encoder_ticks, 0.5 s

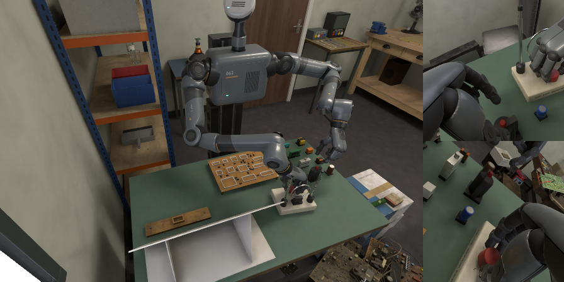R joints 41 19 -40 91 58 -72 -31, 567 60 57, 7 1 -100, 13 99 2, 24, tips 17 26 123, 25 66 125, 6 67 125, -14 60 121. L joints 6 78 -19 130 66 -49 51, 505 230 125, -10 -40 -91, -99 8 8, 22, tips 17 -20 124, 26 -72 125, 6 -44 75, -13 -40 67. Torso joints 690. Base. Camera 1051 -419 797, -74 21 -63, 28 96 -1
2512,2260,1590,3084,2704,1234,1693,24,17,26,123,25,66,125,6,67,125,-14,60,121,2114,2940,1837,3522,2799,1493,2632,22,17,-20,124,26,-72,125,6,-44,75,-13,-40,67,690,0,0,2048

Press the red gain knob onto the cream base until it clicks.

2511,2258,1589,3081,2703,1237,1691,9,17,32,122,25,63,124,6,65,124,-14,60,121,2114,2940,1837,3522,2798,1493,2632,22,17,-19,124,26,-73,125,6,-44,75,-13,-40,67,690,0,0,2048
